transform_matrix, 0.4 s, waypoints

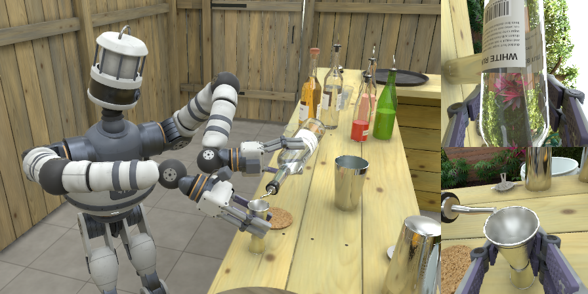R 632 136 78, 64 64 -42, 65 -74 -13, 36. L 532 328 149, 57 82 6, 6 -11 99, 71. Camera 1233 -363 594, -77 50 -40, 54 84 0
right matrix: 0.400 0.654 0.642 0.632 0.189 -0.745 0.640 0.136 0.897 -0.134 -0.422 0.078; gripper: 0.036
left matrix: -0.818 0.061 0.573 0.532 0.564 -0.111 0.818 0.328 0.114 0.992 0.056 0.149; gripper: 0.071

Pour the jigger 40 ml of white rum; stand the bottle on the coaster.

right matrix: 0.400 0.654 0.643 0.631 0.189 -0.745 0.640 0.135 0.897 -0.134 -0.421 0.078; gripper: 0.032
left matrix: -0.791 0.176 0.586 0.534 0.518 -0.316 0.795 0.324 0.325 0.932 0.159 0.195; gripper: 0.061
